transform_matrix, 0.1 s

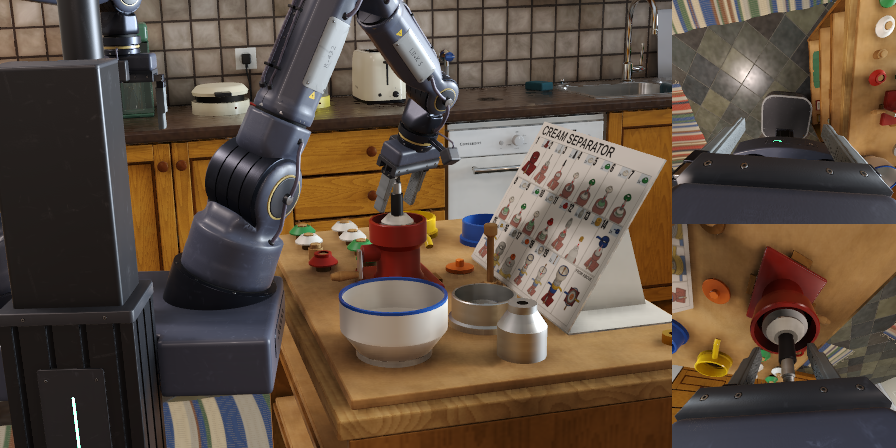R 360 -422 953, 29 27 -92, -68 73 1, 65. L 373 50 1107, 0 0 -100, 0 -100 0, 110. Base. Camera -1197 -342 1328, 97 2 -26, 1 -100 -4
right matrix: -0.675 -0.679 0.289 0.360 -0.621 0.734 0.273 -0.422 -0.397 0.005 -0.918 0.953; gripper: 0.065
left matrix: 1.000 0.000 -0.001 0.373 0.000 -1.000 0.001 0.050 -0.001 -0.001 -1.000 1.107; gripper: 0.110
base: 0.000 0.000 0.000

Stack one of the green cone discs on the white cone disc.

right matrix: -0.701 -0.678 0.221 0.401 -0.643 0.735 0.216 -0.407 -0.309 0.010 -0.951 0.964; gripper: 0.069
left matrix: 1.000 0.000 -0.001 0.374 0.000 -1.000 0.000 0.050 -0.001 0.000 -1.000 1.107
